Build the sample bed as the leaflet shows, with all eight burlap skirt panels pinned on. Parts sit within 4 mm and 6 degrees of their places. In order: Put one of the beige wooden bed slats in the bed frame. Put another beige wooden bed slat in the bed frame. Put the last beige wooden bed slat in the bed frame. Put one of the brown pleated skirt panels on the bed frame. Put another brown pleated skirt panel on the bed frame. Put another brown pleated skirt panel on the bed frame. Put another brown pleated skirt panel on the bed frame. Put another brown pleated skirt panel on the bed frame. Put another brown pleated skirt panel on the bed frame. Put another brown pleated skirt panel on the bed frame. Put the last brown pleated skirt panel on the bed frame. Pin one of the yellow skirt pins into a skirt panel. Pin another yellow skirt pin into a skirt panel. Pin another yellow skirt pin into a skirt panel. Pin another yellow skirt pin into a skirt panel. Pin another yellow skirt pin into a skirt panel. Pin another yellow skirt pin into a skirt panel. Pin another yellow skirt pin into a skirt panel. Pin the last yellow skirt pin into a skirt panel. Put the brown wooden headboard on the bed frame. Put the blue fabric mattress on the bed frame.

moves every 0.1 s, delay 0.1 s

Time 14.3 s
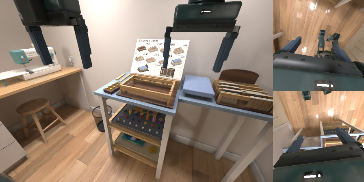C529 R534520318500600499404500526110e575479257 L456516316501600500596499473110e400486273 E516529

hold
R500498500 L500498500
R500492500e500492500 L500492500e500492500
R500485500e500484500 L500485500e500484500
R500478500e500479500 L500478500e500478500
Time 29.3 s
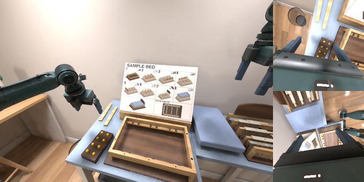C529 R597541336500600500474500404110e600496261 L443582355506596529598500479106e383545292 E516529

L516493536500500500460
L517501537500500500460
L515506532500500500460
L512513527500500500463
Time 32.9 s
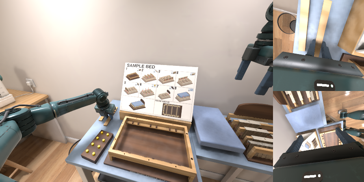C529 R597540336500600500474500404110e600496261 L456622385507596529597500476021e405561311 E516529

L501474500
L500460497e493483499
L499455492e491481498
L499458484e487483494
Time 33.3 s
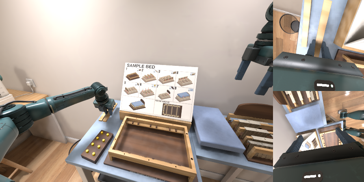C529 R597541336500600500474500404110e600496261 L456610384507595529597500476021e404558311 E516529

L499466476e484486491
L498475466
L498484459
L500492453
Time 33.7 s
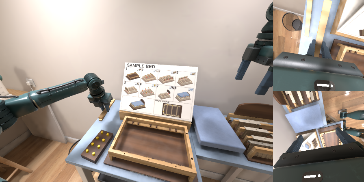C529 R597540336500600500474500404110e600496261 L456597372507595529597500476021e397551307 E516529

L504498450
L513500452
L523500457
L533500464
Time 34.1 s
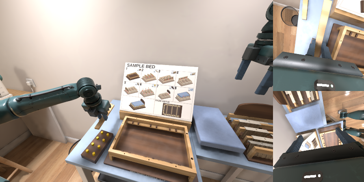C529 R597540336500600500474500404110e600496261 L459596352507595529597500476021e389550300 E516529

L542501470
L548501476e532504527
L551501481e537504529
L551499483e541504528
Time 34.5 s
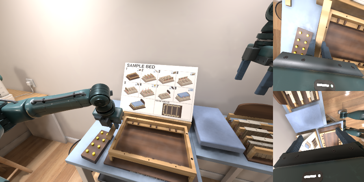C529 R597541336500600500474500404110e600497261 L477596341507596529597500476021e397552307 E516529

L551500483500500499500e547505526
L552500483
L552501483
L551502483
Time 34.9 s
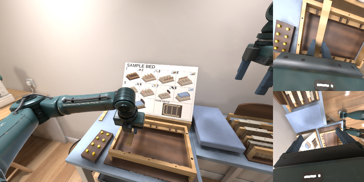C529 R597540336500600500474500404110e600496261 L498596333507596529597500476021e417554318 E516529

L547505484
L535511488
L521516493
L509512497499500499500
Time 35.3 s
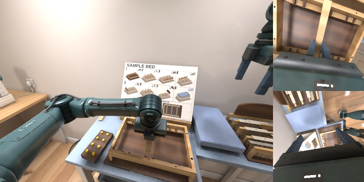C529 R597540336500600500474500404110e600496261 L515599328507595529597500476021e436557323 E516529

hold
hold
hold
hold
L499501501500501501500
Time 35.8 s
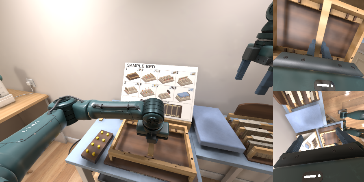C529 R597540336500600500474500404110e600496261 L517601327508596528597499476021e438558323 E516529

L498503501499502501500
L498504500498502501500
L499504500498501501500
L500504500
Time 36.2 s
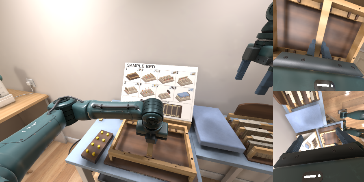C529 R597540336500600500474500404110e600496261 L516602327507596526597500474021e438559323 E516529

L500505500500500501500
L500505500
L500505500
L500505500
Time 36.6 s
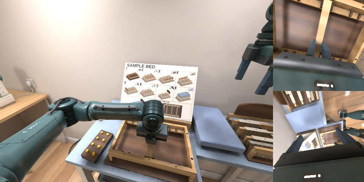C529 R597540336500600500474500404110e600496261 L516604327506596526597501474021e438559323 E516529

L500506500
L500506500
L500505500
L500506499
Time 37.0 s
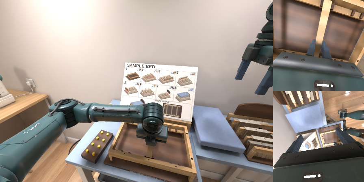C529 R597540336500600500474500404110e600496261 L516607328506596527597501474021e438561323 E516529

L500507499e499499500
L500500500500500500500e500500500
hold
L500497500499500500500
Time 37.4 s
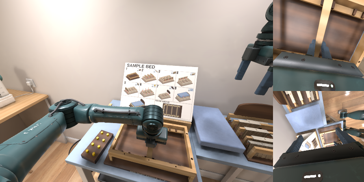C529 R597540336500600500474500404110e600496261 L516607327506596527597501474021e438561323 E516529

hold
L500500500500500500500
hold
L500500500
L500500500500501500500
L501500500
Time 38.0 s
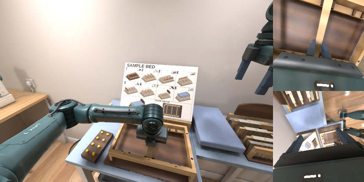C529 R597540336500600500474500404110e600496261 L516607327506596526597501474021e438561323 E516529

L501501500500501500500
L501504500
L500506500
L500506500
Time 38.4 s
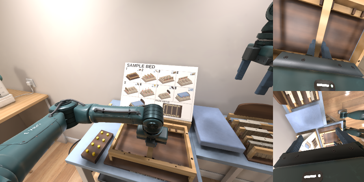C529 R597540336500600500474500404110e600496261 L517608327506596526596501473021e438562322 E516529

L500500500
hold
hold
hold
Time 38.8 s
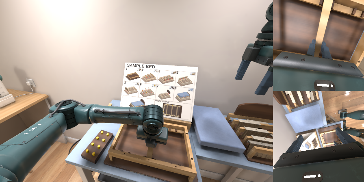C529 R597540336500600500474500404110e600496261 L517608327507596526596501473021e438562322 E516529

hold
hold
L500500500500500500512
hold
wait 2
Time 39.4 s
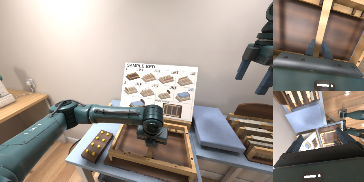C529 R597540336500600500474500404110e600496261 L517608327507596527596501473030e438562322 E516529

hold
hold
L499489500
L498478501
L493474507
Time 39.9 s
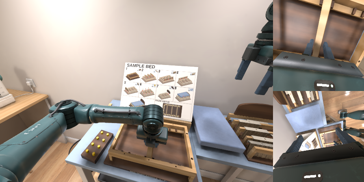C529 R597540336500600500474500404110e600496261 L517607327506596526596501473033e438561323 E516529

L486479514
L475487525500499500500
L466495533
L461499537500499500500
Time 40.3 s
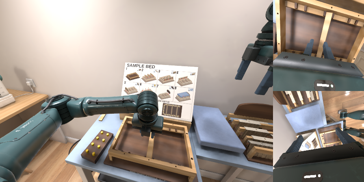C529 R597540336500600500474500404110e600496261 L511598333506596527596501473033e432557323 E516529

L460501537500499500500
L461501537501498500500e466495489
L461500538e470494489
L461500538501499500500e476494490
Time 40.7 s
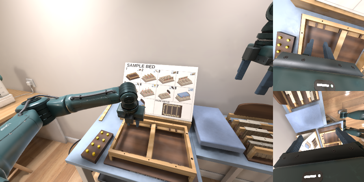C529 R597540336500600500474500404110e600496261 L494598349506596527597501475033e417555318 E516529

L461500537500499500500
L461500537500498500500
L460500538501498500500
L460501537
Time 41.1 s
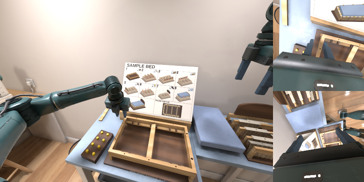C529 R597540336500600500474500404110e600496261 L478598365506596527597500477033e408554314 E516529

L461501537501499500500
L461502537501498500500
L462503537
L465509534e501498501
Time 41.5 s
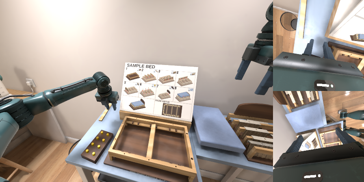C529 R597540336500600500474500404110e600496261 L461598380506596528598500479033e404553312 E516529

L470516529500499500500
L476525523
L482533516501499500500
L490534509
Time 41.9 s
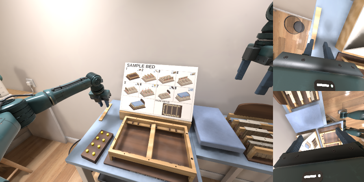C529 R597540336500600500474500404110e600496261 L448604393506596528598500480033e406554313 E516529

L495529504
L499517502
hold
hold
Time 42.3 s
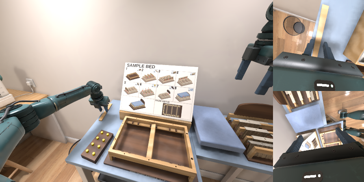C529 R597540336500600500474500404110e600496261 L445616396505596529598500480033e407559313 E516529

hold
hold
L500505499
L499511499500499500500
L499514499
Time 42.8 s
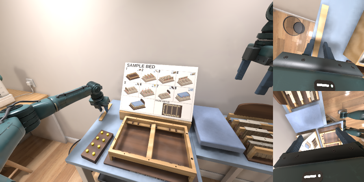C529 R597540336500600500474500404110e600496261 L445616396505596529598500480033e407559313 E516529

L500513500
L500508500
hold
hold
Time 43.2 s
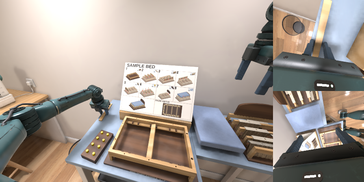C529 R597540336500600500474500404110e600496261 L445622395505596529598500481033e408561312 E516529

L500500500500500500467
hold
hold
hold
hold
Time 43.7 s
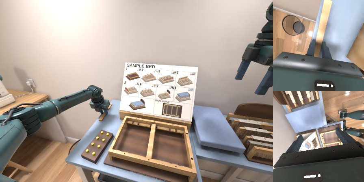C529 R597540336500600500474500404110e600496261 L445622396505596529598500481021e408561313 E516529

hold
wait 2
L500488500
L500475500
L500461498
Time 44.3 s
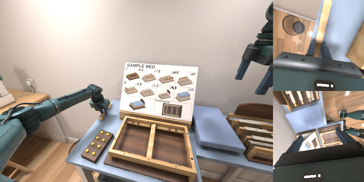C529 R597540336500600500474500404110e600496261 L445618395505596529598500481021e408561312 E516529

L500455494500501500500e490480498
L500456487
L500464479500501500500
L500476470500501500500
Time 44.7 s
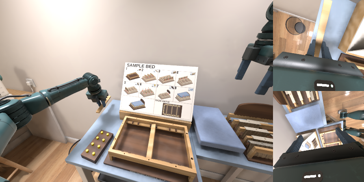C529 R597540336500600500474500404110e600496261 L445601391505595529598501480021e403553311 E516529

L501486463500501500500
L506495458500501500500
L514499455500502500500
L524500455
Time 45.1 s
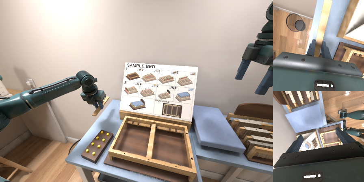C529 R597540336500600500474500404110e600496261 L447596376506595530598501479021e394551304 E516529

L531501458499501500500
L537501463499501500500e505499505
L540501466499502500500
L542500468500502500500
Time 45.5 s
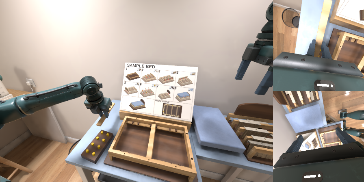C529 R597540336500600500474500404110e600496261 L460596359506595530597501477021e392552302 E516529

L542501468
L542500468500501500500
L542501469499502500500
L541503469e529505519
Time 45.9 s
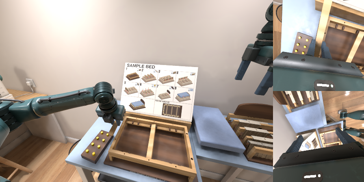C529 R597541336500600500474500404110e600496261 L478596345506595530597501475021e400553309 E516529

L538506471e532504518
L528511479
L517515488
L507512494
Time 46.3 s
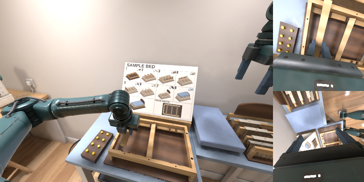C529 R597540336500600500474500404110e600496261 L491599335506595529597502474021e412555316 E516529

hold
hold
hold
L500501500
L500503499
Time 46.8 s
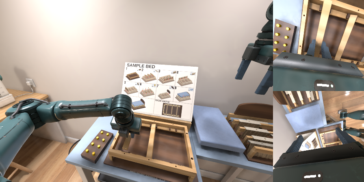C529 R597540336500600500474500404110e600496261 L492601334507595529597501474021e413557316 E516529

L500504498
L500505498
L500505499
L499506500
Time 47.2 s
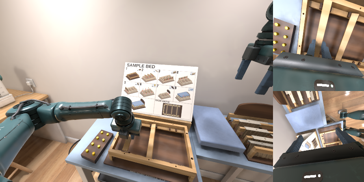C529 R597540336500600500474500404110e600496261 L492603333507595529597501474021e413558316 E516529

L499506500
L500506500
L500505500
L500505500
